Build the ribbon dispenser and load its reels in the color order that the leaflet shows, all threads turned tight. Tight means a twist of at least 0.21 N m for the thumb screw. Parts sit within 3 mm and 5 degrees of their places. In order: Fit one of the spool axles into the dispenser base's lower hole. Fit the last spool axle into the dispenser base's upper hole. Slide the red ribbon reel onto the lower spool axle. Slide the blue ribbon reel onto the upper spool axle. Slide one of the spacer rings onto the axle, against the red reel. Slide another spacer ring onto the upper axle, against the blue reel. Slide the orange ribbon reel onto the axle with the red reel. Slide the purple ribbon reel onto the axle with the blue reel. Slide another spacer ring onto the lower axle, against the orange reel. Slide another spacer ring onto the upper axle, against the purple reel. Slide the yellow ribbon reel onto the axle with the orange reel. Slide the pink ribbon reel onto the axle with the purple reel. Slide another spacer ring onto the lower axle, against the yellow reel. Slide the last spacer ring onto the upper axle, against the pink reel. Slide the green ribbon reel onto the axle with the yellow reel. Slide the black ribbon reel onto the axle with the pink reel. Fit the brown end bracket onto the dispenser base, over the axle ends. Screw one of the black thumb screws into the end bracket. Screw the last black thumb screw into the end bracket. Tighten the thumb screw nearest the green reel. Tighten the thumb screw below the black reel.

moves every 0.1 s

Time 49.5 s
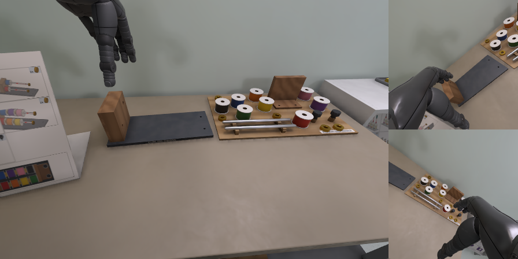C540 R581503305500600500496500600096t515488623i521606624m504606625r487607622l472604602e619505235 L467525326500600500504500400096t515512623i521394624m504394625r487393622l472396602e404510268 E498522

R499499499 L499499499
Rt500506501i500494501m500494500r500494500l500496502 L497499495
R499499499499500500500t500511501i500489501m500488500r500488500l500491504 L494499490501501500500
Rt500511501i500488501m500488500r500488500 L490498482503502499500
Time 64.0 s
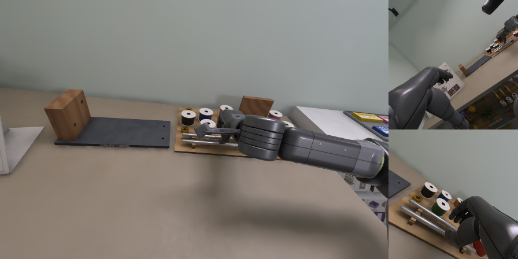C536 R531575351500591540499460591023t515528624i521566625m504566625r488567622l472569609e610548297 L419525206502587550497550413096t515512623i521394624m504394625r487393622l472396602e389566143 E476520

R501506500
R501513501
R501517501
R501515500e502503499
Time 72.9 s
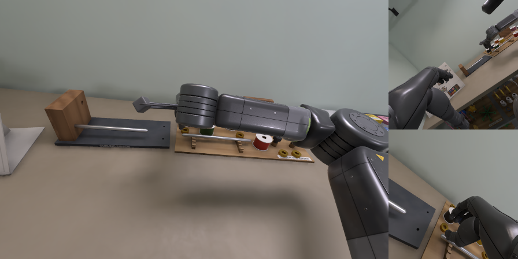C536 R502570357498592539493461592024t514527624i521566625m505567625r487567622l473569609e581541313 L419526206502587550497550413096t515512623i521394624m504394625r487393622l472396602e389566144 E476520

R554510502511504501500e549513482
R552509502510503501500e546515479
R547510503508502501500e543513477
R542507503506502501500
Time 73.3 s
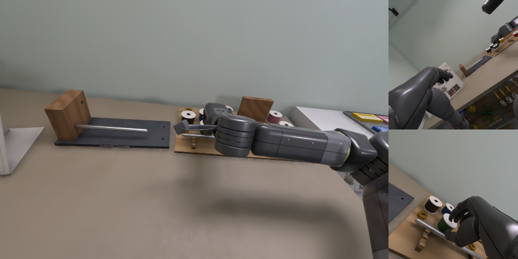C536 R522574359498586551497449586024t514527624i521566625m505567625r487567622l473569609e601547304 L419526206502587550497550413096t515512623i521394624m504394625r487393622l472396602e388567144 E476520

R534505502
R525504501501501500500
R514501501501500500500
hold
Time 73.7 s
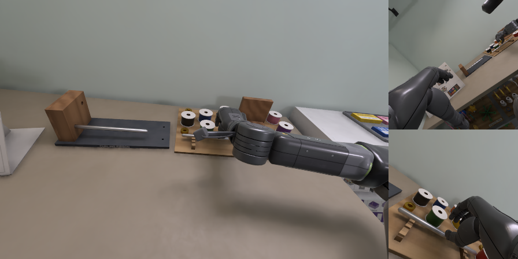C536 R531576360498585553498447585024t514527624i521566625m505567625r487567622l473569609e610550298 L419526206502587550497550413096t515512623i521394624m504394625r487393622l472396602e389567144 E476520

hold
hold
R500506500
R501513500
R501518500
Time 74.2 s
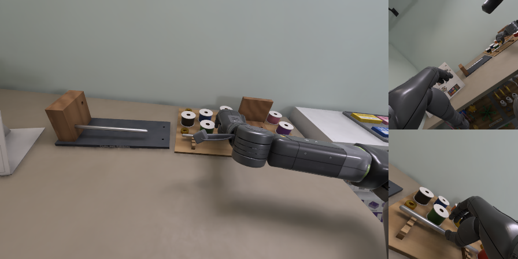C536 R531579360499585553498447585024t514527624i521566625m505567625r487567622l473569609e610551298 L419526206502587550497550413096t515512623i521394624m504394625r487393622l472396602e389567144 E476520

R501516500500501499500
R501513499
R500509499
hold
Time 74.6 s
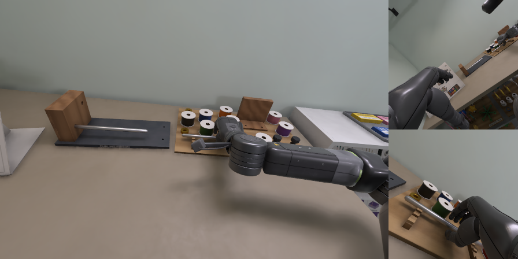C536 R531584360500585553499447585023t514528624i521566625m505567625r487567622l473569609e610553298 L419526206502587550497550413096t515512623i521394624m504394625r487393622l472396602e389567144 E476520

hold
R501501500t501499500
Rt501498500
Rt501502500i500498500m499497500r500497500l500497500
Rt500503501i500495500m499495500r500494500l500495500
R500500500499500500500m500495500l500495500
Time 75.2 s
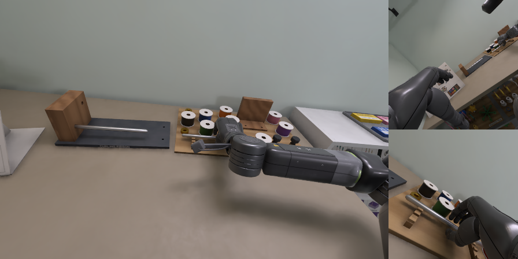C536 R531585360500585553499447585018t515531624i521564625m504564625r487564622l473566609e610553298 L419526206502587550497550413096t515512623i521394624m504394625r487393622l472396602e389567144 E476520

Rt500503500i500495500m500495500r500494500l500495500
R500499500501500500500t500504500i500495500m500495500r500494500l500495500
Rt500505500i500495500m500495500r500494500l500495500
Rt500502500i500495500m500494500l500495500
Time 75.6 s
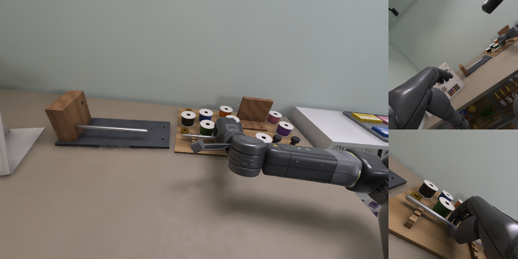C536 R531585360500585553499447585009t515534625i521558626m504558626r487558622l473560609e610553298 L419526206502587550497550413096t515512623i521394624m504394625r487393622l472396602e389567144 E476520

Rt500503499i500499499m500499499r500498499l500495500
R501500500t501508497i500497498m500499498r501497499
Rt501512496i500496498m500498498
Rt501512496i500495498
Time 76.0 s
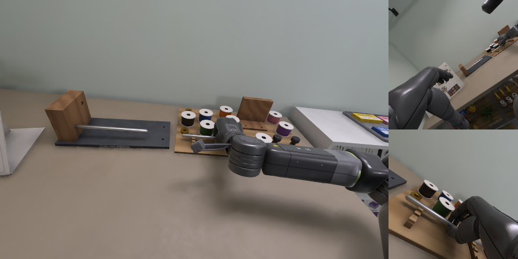C536 R531585360500585553498447585008t515535624i521558625m504558625r487557622l472555609e610553298 L419526206502587550497550413096t515512623i521394624m504394625r487393622l472396602e389567144 E476520

R501495499m501497499
R500489499r500496498
R499482500e499491501
R496478500
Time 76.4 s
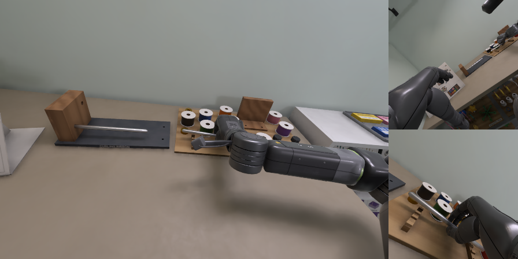C536 R531581360500585553498447585007t516536624i521558625m504558625r487556622l472555609e610551298 L419526206502587550497550413096t515512623i521394624m504394625r487393622l472396602e388566144 E476520

R490479501i499493498r500499500
R482482502499500500500
R473486504497499500500
R465489505496499499500
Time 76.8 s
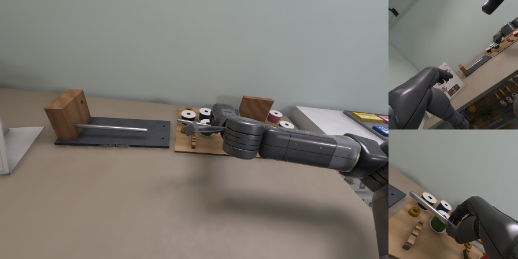C536 R524574361500586551498449586007t516536624i520558625m504557625r487556622l472555609e603548303 L419525206502587550497550413096t515512623i521394624m504394625r487393622l472396602e388566144 E476520

R458491506494498499500e461488522
R453492507493498499500e456485521
R449492507492497498500
R447494507491497498500
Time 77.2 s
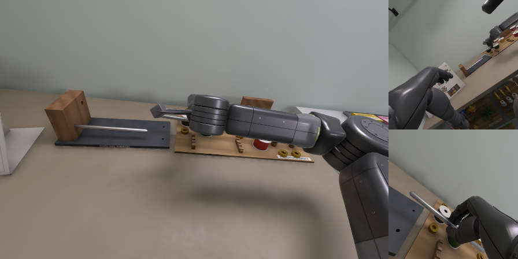C536 R505572364500591542494458591007t516536624i520558625m504557625r487556622l472555609e585543312 L419526206502587550497550413096t515512623i521394624m504394625r487393622l472396602e389566144 E476520

R447494508491497498500
R448495508491497498500
R448496507492497498500e446492506
R448496507492497499500e445491502
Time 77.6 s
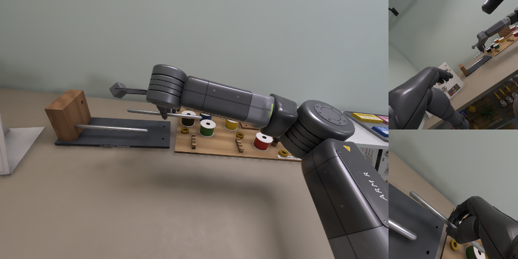C536 R483570367502596529489471595007t516536624i520558625m504557625r487556622l472555609e563540316 L419526206502587550497550413096t515512623i521394624m504394625r487393622l472396602e389566144 E476520

R450496508492498499500
R453495508493498499500
R460496506495498499500t499510497r501498499
R466496505497499500500
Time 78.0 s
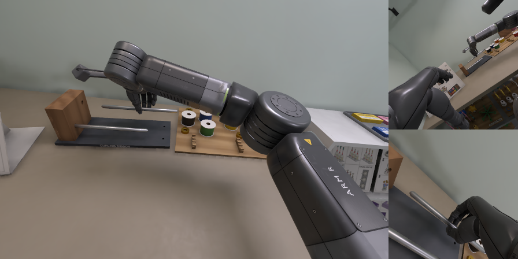C536 R463569369504598519486482597007t516536624i520558625m504557625r487556622l472555609e541538315 L419526206502587550497550413096t515512623i521394624m504394625r487393622l472396602e389566144 E476520

R474497504
R480498503
R490498501
R497498500
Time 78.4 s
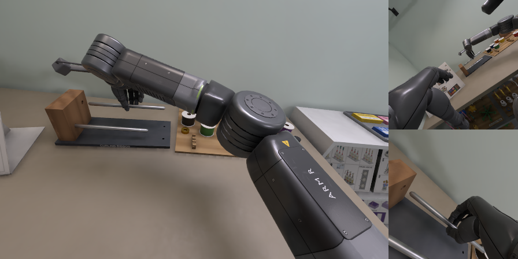C536 R454569371504598517486483598007t516535624i520558625m504557625r488556622l472555609e530538312 L419526206502587550497550413096t515512623i521394624m504394625r487393622l472396602e389566144 E476520

hold
hold
R500498499500498501500
R498498499500497501500
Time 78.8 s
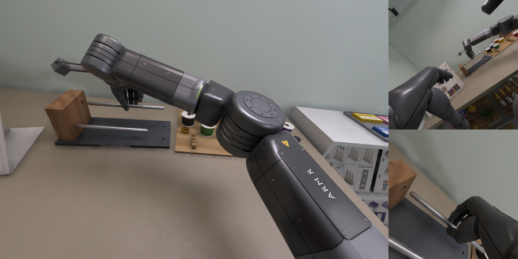C536 R453569371503598518485483597007t515535624i520558625m504557625r488556622l472555609e531538312 L419526206502587550497550413096t515512623i521394624m504394625r487393622l472396602e389566144 E476520

R498498499500497501500
R497498499500498501500
R497498499
R496498499
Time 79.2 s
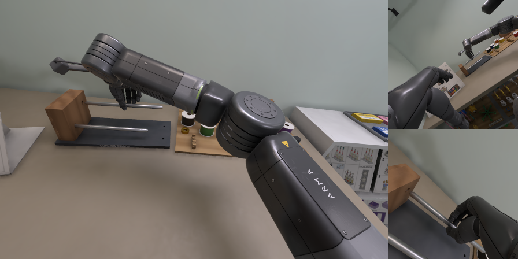C536 R452569371501598518482483597007t515535624i520558625m504557625r488556622l472555609e530538312 L419526206502587550497550413096t515512623i521394624m504394625r487393622l472396602e389566144 E476520

R496498499
R496498499
R494498498
R492498498
